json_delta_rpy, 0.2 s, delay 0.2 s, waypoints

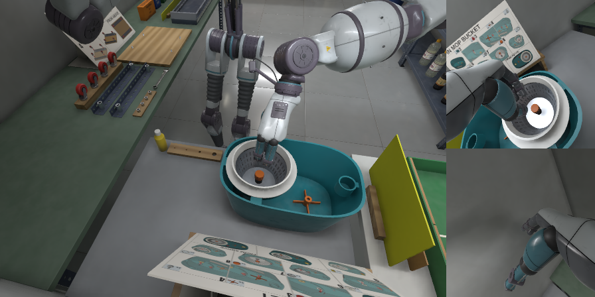R 727 -32 779, 68 60 -43, 70 -71 11, 119, tips 21 -14 152, 30 130 154, 6 130 155. L 561 330 232, 2 -1 -100, -99 -11 -2, 18, tips 21 -39 153, 34 -77 155, 9 -77 155. Camera 973 385 749, -57 -26 -78, -38 92 -2

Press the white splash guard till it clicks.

{"right": {"position": {"x": -0.4, "y": -0.1, "z": 0.5}, "rotation": {"roll": 0.0, "pitch": -0.1, "yaw": 0.3}, "thumb": {"thumb_x": -0.1, "thumb_y": 0.0, "thumb_z": 0.0}}, "left": {"position": {"x": 7.6, "y": -2.2, "z": 0.0}, "rotation": {"roll": 1.0, "pitch": 3.2, "yaw": 3.0}, "thumb": {"thumb_x": -0.1, "thumb_y": -0.3, "thumb_z": -0.1}, "index": {"index_x": -0.2, "index_y": -0.6, "index_z": -0.2}}}
